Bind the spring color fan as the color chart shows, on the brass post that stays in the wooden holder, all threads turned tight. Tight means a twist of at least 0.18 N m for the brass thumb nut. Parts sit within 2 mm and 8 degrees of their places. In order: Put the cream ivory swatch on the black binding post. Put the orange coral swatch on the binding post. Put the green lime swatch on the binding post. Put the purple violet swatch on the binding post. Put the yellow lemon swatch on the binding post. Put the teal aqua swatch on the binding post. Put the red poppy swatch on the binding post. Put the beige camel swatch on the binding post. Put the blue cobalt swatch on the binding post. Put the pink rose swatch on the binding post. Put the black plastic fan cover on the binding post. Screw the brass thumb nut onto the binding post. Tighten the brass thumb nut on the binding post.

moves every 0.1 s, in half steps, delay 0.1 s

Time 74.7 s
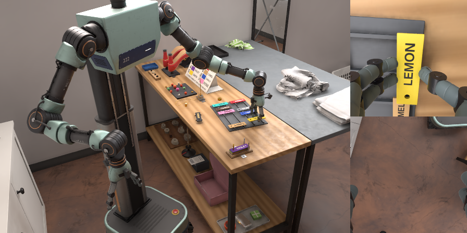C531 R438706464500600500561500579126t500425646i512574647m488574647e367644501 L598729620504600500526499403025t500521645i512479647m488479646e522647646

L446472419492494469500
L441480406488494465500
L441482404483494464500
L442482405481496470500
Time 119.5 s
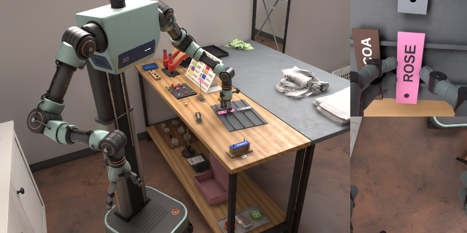C531 R438706464500600500561500579126t500425646i512574647m488574647e367644501 L562735655500600500525500403026t500521645i512479646m488479646e503634686

L494454418501496477500
L493468398502496467500
L497478391499496462500m500512496
L497484391493496462500
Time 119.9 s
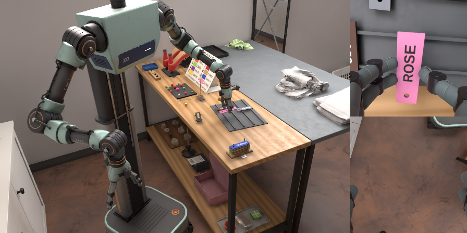C531 R438706464500600500561500579126t500425646i512574647m488574647e368644501 L563725638518598502528497404025t500521645i512479646m488479646e496639684

L497486391486496464500
L500488394484498476500
L502488394482498490500
L502486394484498500500
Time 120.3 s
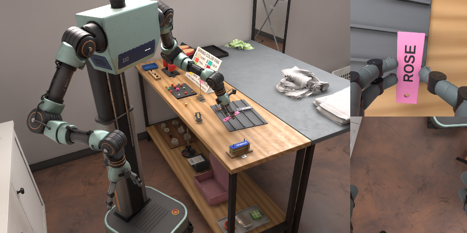C531 R438706464500600500561500579126t500425646i512574647m488574647e368644501 L563723615538592494528482406025t500521645i512480646m488479646e484652669

L502488391485498503500
L501488392485498505500
L501486392489498509500
L504486395497498521500
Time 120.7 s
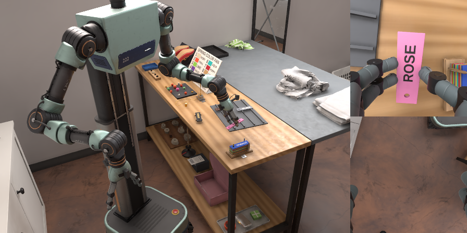C531 R438706464500600500561500579126t500425646i512574647m488574647e368644501 L564721594536592485530474408025t500521645i512480646m488479646e482659654

L505488393505498531500
L507494392513496537500
L504504398518496537500
L504516429518498531500
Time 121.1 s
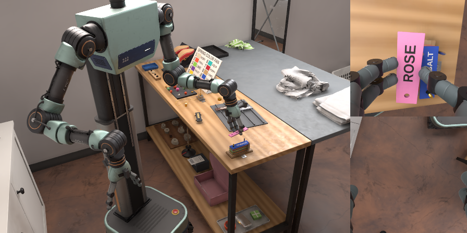C531 R438706464500600500561500579126t500425646i512574647m488574647e367644501 L565719572518598488536482409025t500521645i512480646m488479646e491661627

L500522460517498526500
L499516489
L500504500503500505500
hold
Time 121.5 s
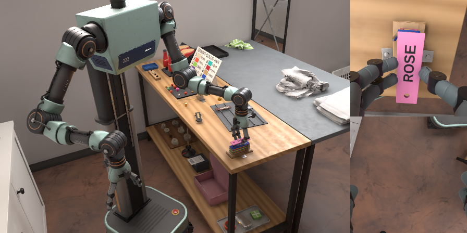C531 R438706464500600500561500579126t500425646i512574647m488574647e367644501 L565723561500600500539500408025t500521645i512480646m488479646e502656610

hold
hold
hold
hold
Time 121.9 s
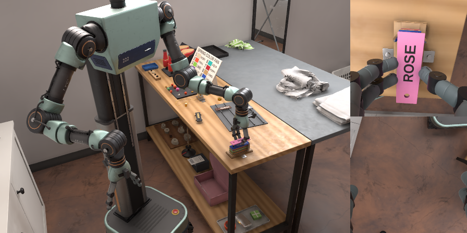C531 R438706464500600500561500579126t500425646i512574647m488574647e367644501 L565723561499600500539501408025t500521645i512480646m488479646e503656610

L500498503
hold
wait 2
L497500503
L497502503498498499500
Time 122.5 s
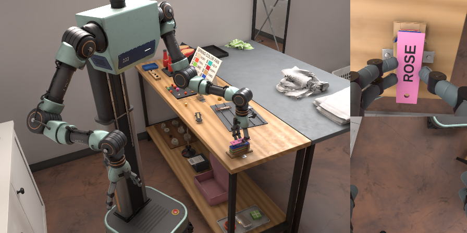C531 R438706464500600500561500579126t500425646i512574647m488574647e367644501 L565723561499600500539500408025t500521645i512480646m488479646e503656610

L497506503
L497506503
L497508503
L499508502
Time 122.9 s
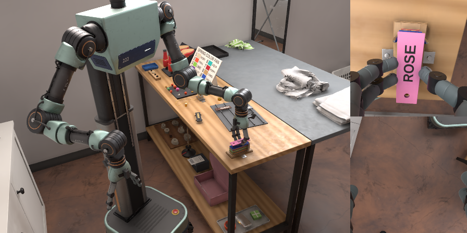C531 R438706464500600500561500579126t500425646i512574647m488574647e367644501 L565724562500600500540500408025t500521645i512480646m488479646e502656611

hold
hold
hold
hold
hold
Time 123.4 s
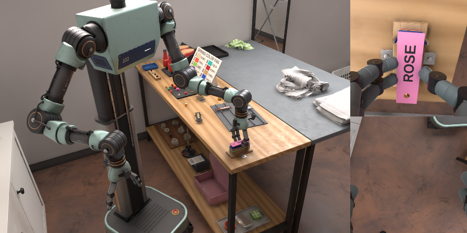C531 R438706464500600500561500579126t500425646i512574647m488574647e367644501 L565725561500600500540500408025t500521645i512480646m488479646e502656610

hold
L497500503
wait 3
L500506503t500492497i500506498m500506498
L500514503t500501500i500501500m500501500
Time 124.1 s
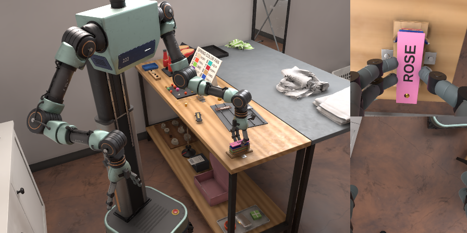C531 R438706464500600500561500579126t500425646i512574647m488574647e367644501 L564726562500600500540500408025t500521645i512480646m488479646e502656610

Lt500502500i500499500m500499500
L499504502t500502500i500497500m500497500
Lt500503500i500496500m500496500
hold
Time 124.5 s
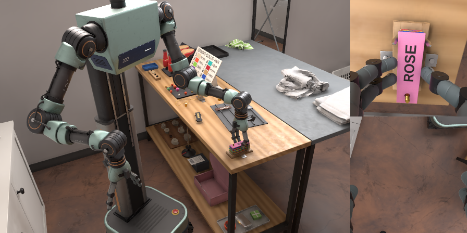C531 R438706464500600500561500579126t500425646i512574647m488574647e367644501 L564728562500600500540500408031t500525645i512477646m488477646e502656610

Li500497500
L500494503t500501500m500499500
L499472504500502500500t500501500m500499500
L496450510500504500500t500499500i500501500m500501500
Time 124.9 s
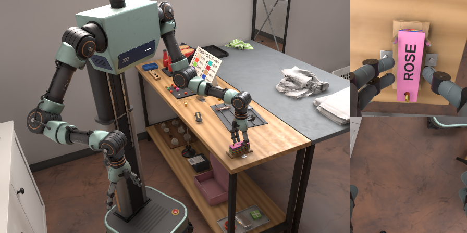C531 R438706464500600500561500579126t500425646i512574647m488574647e367644501 L564726562500600500539500408035t500527645i512474647m488475646e502656611

L485454529498516496500t500499500m500501500
L474470549497530495500
L466486561497536492500
L469494563495538490500
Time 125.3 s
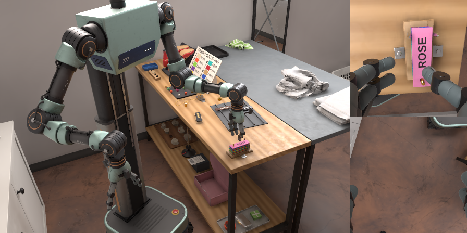C531 R438706464500600500561500579126t500425646i512574647m488574647e367644501 L561719568503600498526497404034t500526645i512475646m488475646e497659616

L469502563496538489500
L469506560498538490500
L469506557498536490500
L469506560499536489500
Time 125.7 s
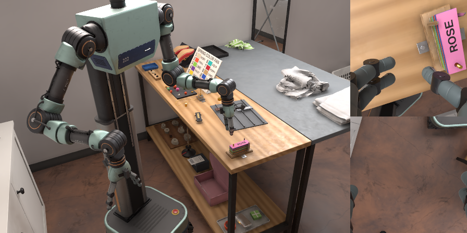C531 R438706464500600500561500579126t500425646i512574647m488574647e367644501 L555719580509599494499494400034t500526645i512475646m488475646e488662631

L467506562501536487500
L469506560501538487500
L470506559502536489500
L469506560503536487500
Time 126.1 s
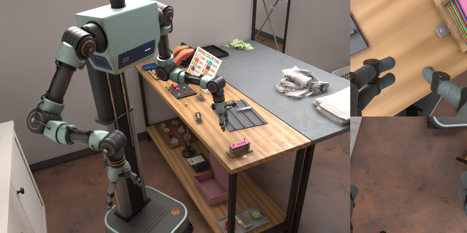C531 R438706464500600500561500579126t500425646i512574647m488574647e367644501 L547721594517598491469496405034t500526645i512475646m488475646e477659651

L470506559505536485500
L467506562506536487500
L469504557509534487500
L469506557512534486500
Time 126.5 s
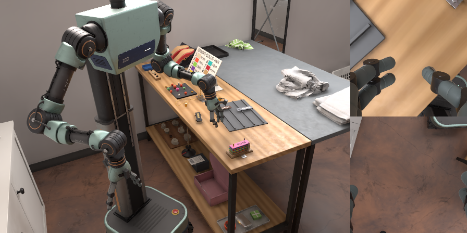C531 R438706464500600500561500579126t500425646i512574647m488574647e368644501 L542722604523597490449503414034t500526645i512475646m488475646e472655662

L470506559516536490500
L469506560518536494500
L470506559518534500500
L470506559519534503500
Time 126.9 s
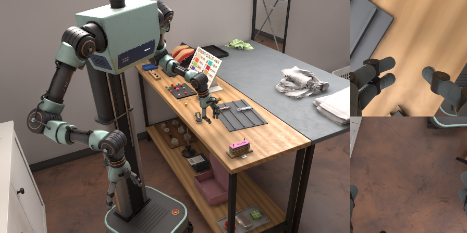C531 R438706464500600500561500579126t500425646i512574647m488574647e368644501 L535724618526596495427516434034t500526645i512475646m488475646e467646676

L471504557517534504500
L470506559515534507500
L471506557513534509500
L470506559513536509500
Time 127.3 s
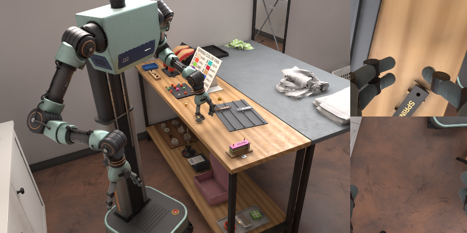C531 R438706464500600500561500579126t500425646i512574647m488574647e368644501 L529725630521598500412519456034t500526645i512475646m488475646e469638686

L471506557511536509500
L471508557509536511500
L471510557508536512500
L474514554505534515500
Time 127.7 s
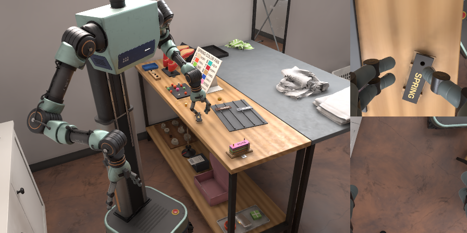C531 R438706464500600500561500579126t500425646i512574647m488574647e367644501 L523726640515599502404515478034t500526645i512475646m488475646e473630694

L480520544500526521500
L488522529497518524500
L495514515
hold
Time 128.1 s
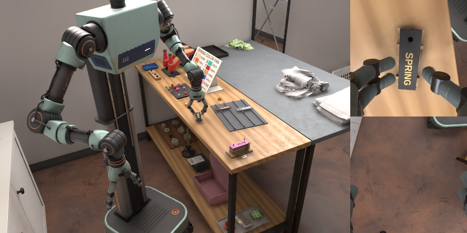C531 R438706464500600500561500579126t500425646i512574647m488574647e367644501 L519731648501600500400501496034t500526645i512475646m488475646e480624698

L500498500499500502500
L498498499
L500498500500500500500
L499502502
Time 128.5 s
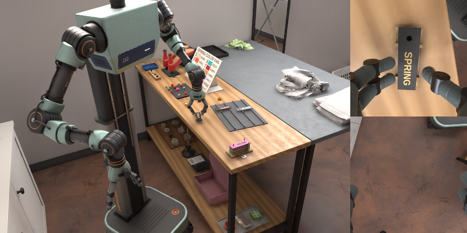C531 R438706464500600500561500579126t500425646i512574647m488574647e367644501 L519731648500600500400500496034t500526645i512475646m488475646e482623698

L502512501
L502526501
L500528500
L499522502t500496500i500504500m500504500
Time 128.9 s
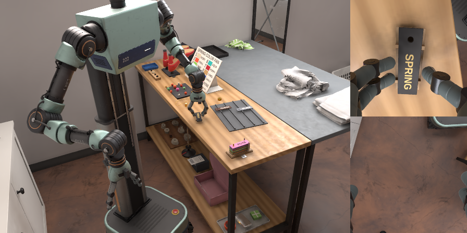C531 R438706464500600500561500579126t500425646i512574647m488574647e367644501 L520735648500600500400500496034t500526645i512475646m488475646e478628696

L499514502t500495500i500505500
L499506502t500495500i500505500m500504500
Lt500497499i500502499
L500494500t500491497i500506498m500506498
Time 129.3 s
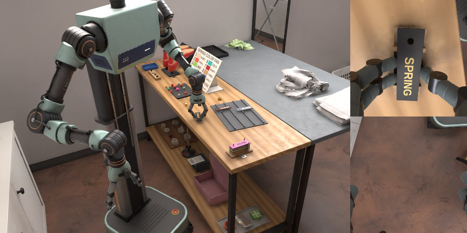C531 R438706464500600500561500579126t500425646i512574647m488574647e367644501 L519737648500600500400500496028t500523646i512478647m488478647e477629694

L503474497500502500500t500486494i500510496m500511496
L506454487501506498500t500485494i500511496m500512496
L517450462502516494500t500485494i500512496m500512496
L530454436503524487500t500485495
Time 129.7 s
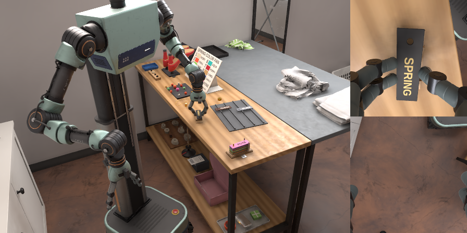C531 R438706464500600500561500579126t500425646i512574647m488574647e368644501 L520731647501600501400501499025t500521645i512479646m488479646e480626697

L538468422504530480500
L538478419504532477500
L538486419501532477500
L537488421500532479500
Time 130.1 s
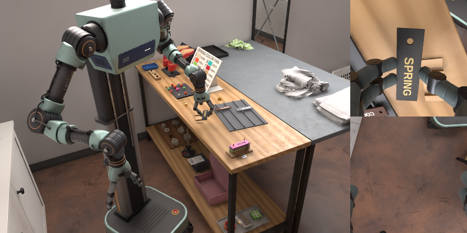C531 R438706464500600500561500579126t500425646i512574647m488574647e368644501 L530724629517599501404516523025t500521645i512479646m488479646e472640685

L540490421498534477500
L540490421497534479500
L540492421494534479500
L540490421492534482500
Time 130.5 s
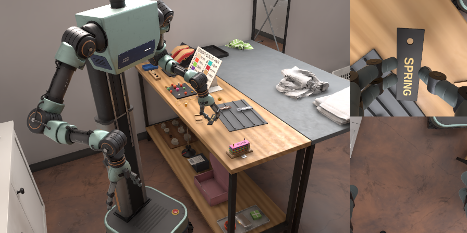C531 R438706464500600500561500579126t500425646i512574647m488574647e368644501 L539723612531595493416531545025t500521645i512479646m488479646e465650670

L540490423495532488500
L540490423498532493500
L541490422501532498500
L541488422505532504500
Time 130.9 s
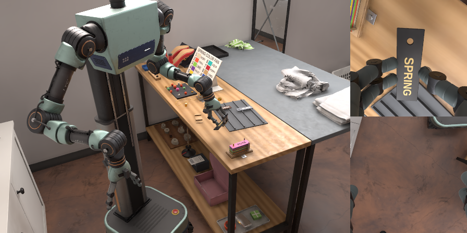C531 R438706464500600500561500579126t500425646i512574647m488574647e367644501 L547721595534593484430536562025t500521645i512479646m488479646e468657656

L543488420511532509500
L541488422515530513500
L544488419515532516500
L543492420515532516500
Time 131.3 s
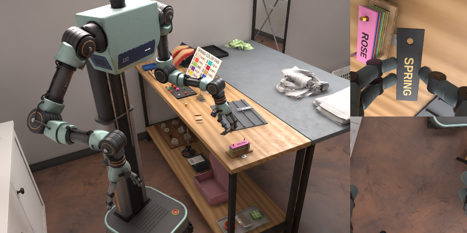C531 R438706464500600500561500579126t500425646i512574647m488574647e367644501 L556719578522597486444524579025t500521645i512479646m488479646e481662636

L543498423517530517500
L539506428518528519500
L530516447519522521500
L516524472516512522500
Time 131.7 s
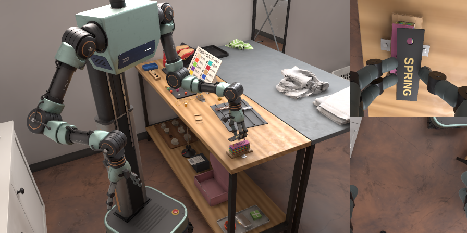C531 R438706464500600500561500579126t500425646i512574647m488574647e367644501 L564720564506600496459507591025t500521645i512479646m488479646e498659615

L506516490509504514500
hold
L497500503500500500500
hold
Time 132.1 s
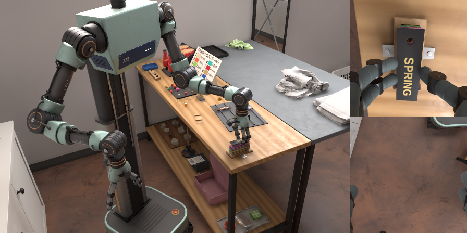C531 R438706464500600500561500579126t500425646i512574647m488574647e367644501 L565723562500600500461500592025t500521645i512479646m488479646e502656611

hold
hold
L500498503
L500498503
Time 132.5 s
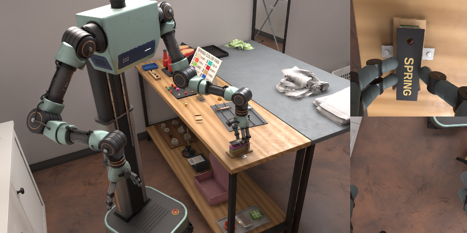C531 R438706464500600500561500579126t500425646i512574647m488574647e367644501 L565723562500600500461500592025t500521645i512479646m488479646e502656611

L502500501
L502502501
L502504501
L499506502
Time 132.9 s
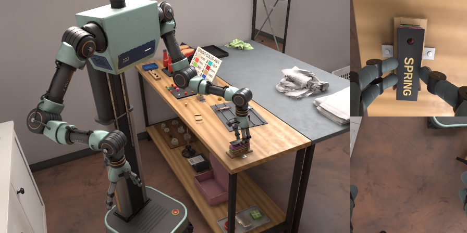C531 R438706464500600500561500579126t500425646i512574647m488574647e367644501 L565724562500600500461500592025t500521645i512479646m488479646e503656611

L499508502
L499508502
hold
hold
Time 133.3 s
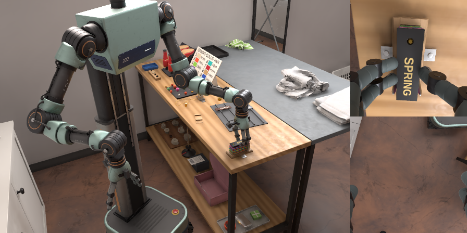C531 R438706464500600500561500579126t500425646i512574647m488574647e367644501 L565725562500600500461500592025t500521645i512479646m488479646e503656610

hold
L500504503
L500508503t500489496i500509497m500510497
L499506502t500496499i500503499m500503499
Lt500501500i500499500m500499500
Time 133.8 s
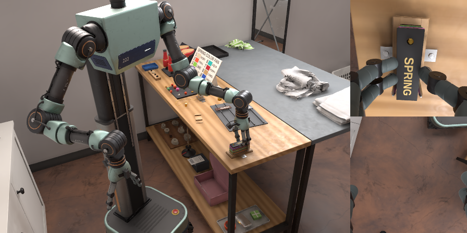C531 R438706464500600500561500579126t500425646i512574647m488574647e367644501 L565727562500600500461500592026t500521645i512479646m488479646e503656610

Lt500502500i500498500m500498500
Lt500503500i500497500m500497500
Li500497500m500497500
Lt500502500i500498500
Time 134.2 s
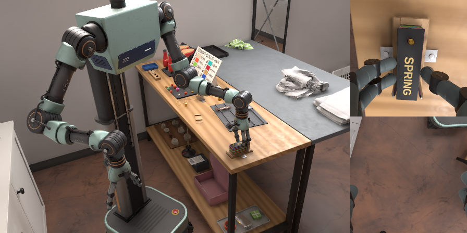C531 R438706464500600500561500579126t500425646i512574647m488574647e367644501 L565727562500600500461500592031t500524645i512476646m488476646e503656610

Lt500502500
Lt500502500i500499500m500499500
Lt500502500
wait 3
Lt500503501i500497501m500497501
Lt500514504i500486504m500486504
Lt500527504i500470504m500470504
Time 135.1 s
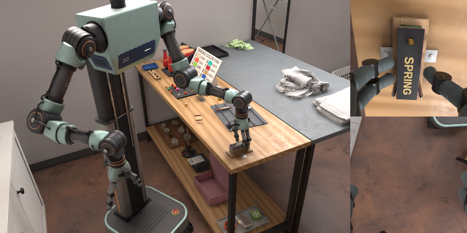C531 R438706464500600500561500579126t500425646i512574647m488574647e367644501 L565727562500600500461500592037t500528645i512474646m488474646e503656610

Lt500537501i500464501m500464501
Lt500532497i500466496m500466496
Lt500522496
Lt500511497i500489497m500489497
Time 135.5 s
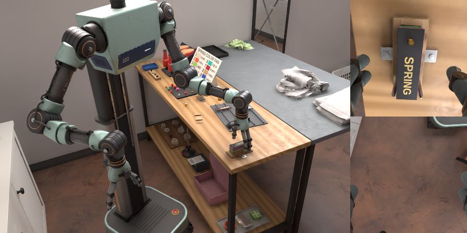C531 R438706464500600500561500579126t500425646i512574647m488574647e367644501 L565727562500600500461500592118t500568648i512433649m488433649e503656610

hold
hold
L499474507t500492499i500509500m500509500
L498454517498496499500t500488500i500512500m500512500
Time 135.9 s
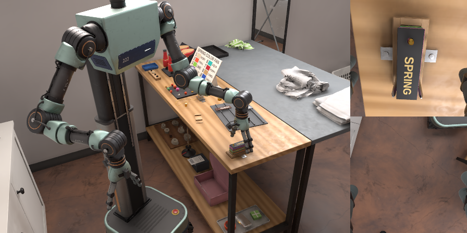C531 R438706464500600500561500579126t500425646i512574647m488574647e367644501 L565726562500600500461500592126t500575646i512427647m488426647e503656611

L496454550495486493500t500489500i500511500m500511500
L493472584491474489500t500491499i500511499m500510499
L493490608489468485500t500493500i500511500m500511500
L494500614488466484500t500494500i500512500m500511500
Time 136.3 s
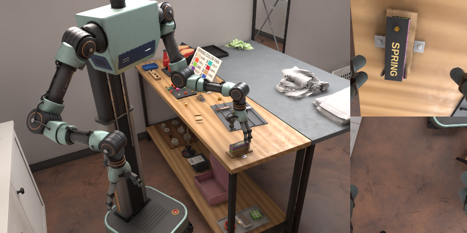C531 R438706464500600500561500579126t500425646i512574647m488574647e367644501 L565718573506600496450506586101t500560646i512443647m488442647e497660627

L492506607486468483500t500494500i500512499m500512500
L493506605487468481500t500493499i500512495m500512496
L492506604490468481500t500493500i500512490m500512492
L492506607490466481500t500492500i500513486m500513485
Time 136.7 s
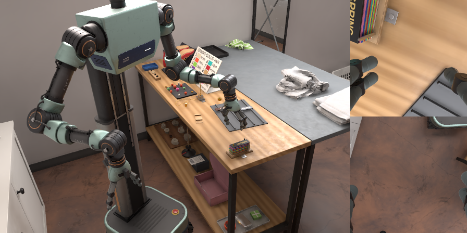C531 R438706464500600500561500579126t500425646i512574647m488574647e367644501 L564719593518598491435519573081t500553646i512456645m488455646e491659648

L492506604492466482500t500491497i500511489m500511488
L492506604496466483500t500491493i500511494m500510492
L493506603502466489500t500491489i500508497m500509497
L494506601505466494500t500488487i500505499m500503499
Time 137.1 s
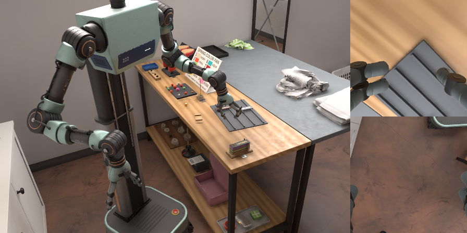C531 R438706464500600500561500579126t500425646i512574647m488574647e368644501 L562721617534594493421533552052t500541641i512473631m488472631e487647676

L496506602503466505500t500489491m500504500
L496506605500466516500t500491495i500501500m500502500
L498506606499466520500t500494498
L498506606497466521500t500505503i500501500
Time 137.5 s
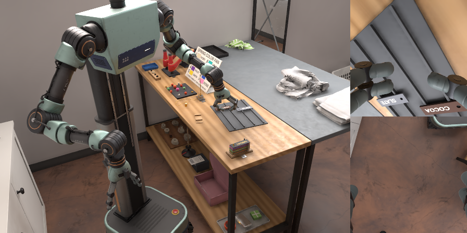C531 R438706464500600500561500579126t500425646i512574647m488574647e368644501 L561722638529596503409527532035t500528630i512476630m488476631e496631691

L497504604494468522500t500497500
L495504604494468522500
L495504604494466522500
L495506607492466522500
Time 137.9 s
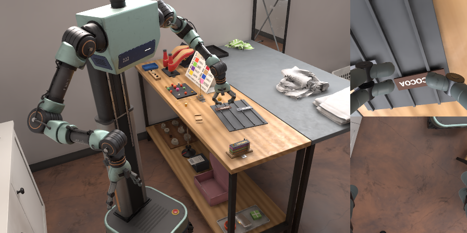C531 R438706464500600500561500579126t500425646i512574647m488574647e368644501 L560724657516599504402515512033t500527630i512477630m488476631e505616697

L496504605491468519500
L496504605493466515500
L495506604495466509500
L495510604497466503500
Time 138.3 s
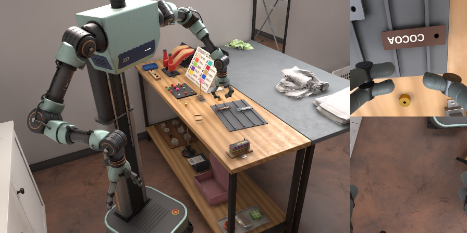C531 R438706464500600500561500579126t500425646i512574647m488574647e367644501 L559725682501600500401501484031t500525630i512477630m488476631e514603699

L493524597500468500500
L492538588500472500500
L493544557500482500500
L495542530500490500500
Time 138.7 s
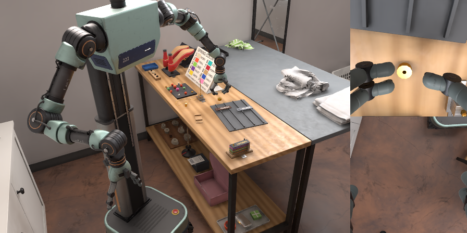C531 R438706464500600500561500579126t500425646i512574647m488574647e367644501 L558731701500600500407500464031t500525630i512477630m488476631e507613698

L498526509
hold
hold
hold
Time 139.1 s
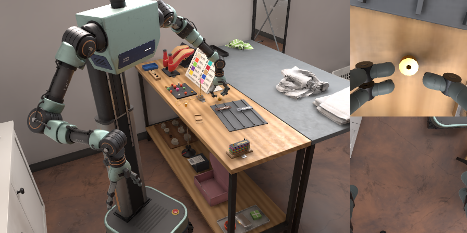C531 R438706464500600500561500579126t500425646i512574647m488574647e367644501 L558736703500600500408500461031t500525630i512477630m488476631e505618696

hold
hold
L498498499
L497498497
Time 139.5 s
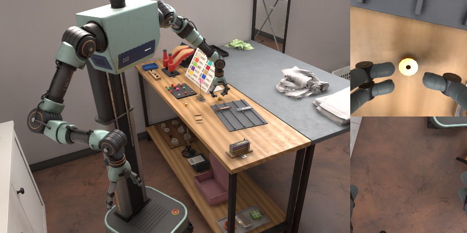C531 R438706464500600500561500579126t500425646i512574647m488574647e367644501 L558736703500600500408500462031t500525630i512477630m488476631e505618696

hold
L498498499
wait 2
L500512500
L501526498
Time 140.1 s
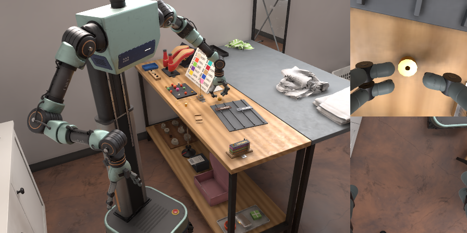C531 R438706464500600500561500579126t500425646i512574647m488574647e368644501 L558736703500600500408500462031t500525630i512477630m488476631e505618696

L500530497
L500524497
L498514499
hold
